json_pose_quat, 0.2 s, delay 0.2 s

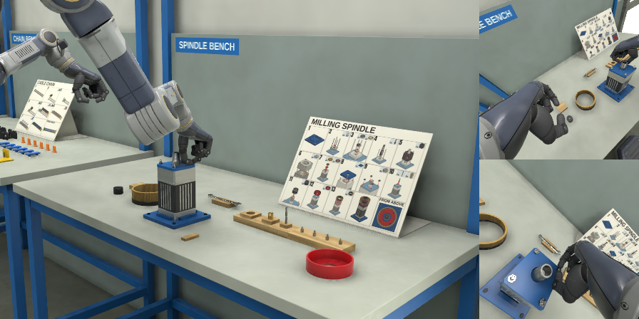R 543 -33 1009, 0 0 -100, 99 14 0, 0, tips 17 36 106, 19 57 108, 6 44 65, -10 41 58, -22 41 52. L 463 353 1152, -8 -33 -94, -97 25 -1, 8, tips 18 -30 106, 18 -64 108, 6 -44 74, -10 -40 66, -21 -39 59. Base. Camera -478 -1222 1382, 70 68 -22, 70 -71 1
{"right": {"position": [0.543, -0.033, 1.009], "rotation": [0.001, -0.655, -0.756, -0.001], "gripper": 0.000, "thumb": [0.017, 0.036, 0.106], "index": [0.019, 0.057, 0.108], "middle": [0.006, 0.044, 0.065], "ring": [-0.010, 0.041, 0.058], "little": [-0.022, 0.041, 0.052]}, "left": {"position": [0.463, 0.353, 1.152], "rotation": [0.134, 0.601, -0.780, 0.107], "gripper": 0.008, "thumb": [0.018, -0.030, 0.106], "index": [0.018, -0.064, 0.108], "middle": [0.006, -0.044, 0.074], "ring": [-0.010, -0.040, 0.066], "little": [-0.021, -0.039, 0.059]}, "base": [0.000, 0.000, 0.000]}

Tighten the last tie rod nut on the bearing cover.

{"right": {"position": [0.542, -0.033, 1.010], "rotation": [0.003, -0.591, -0.806, 0.003], "gripper": 0.006, "thumb": [0.017, 0.031, 0.106], "index": [0.019, 0.061, 0.107], "middle": [0.006, 0.044, 0.066], "ring": [-0.010, 0.040, 0.058], "little": [-0.022, 0.041, 0.053]}, "left": {"position": [0.463, 0.352, 1.152], "gripper": 0.009, "thumb": [0.018, -0.031, 0.107], "index": [0.017, -0.064, 0.108], "ring": [-0.010, -0.040, 0.065]}}
